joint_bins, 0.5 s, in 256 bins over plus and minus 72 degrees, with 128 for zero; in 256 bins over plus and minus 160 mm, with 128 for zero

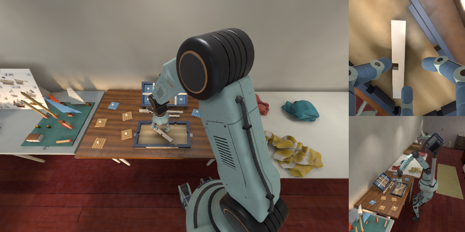R joints -22 30 110 -3 31 105, 422 181 74, 2 3 -100, 15 -99 -3, 48, tips 0 -32 147, 28 16 146, -27 16 147. Torso joints 274. Base. Camera 43 193 713, 56 -14 -82, -24 -97 0

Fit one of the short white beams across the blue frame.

126 131 123 126 132 98 87 128 128 128 128 128 128 128 128 128 128 128 128 128
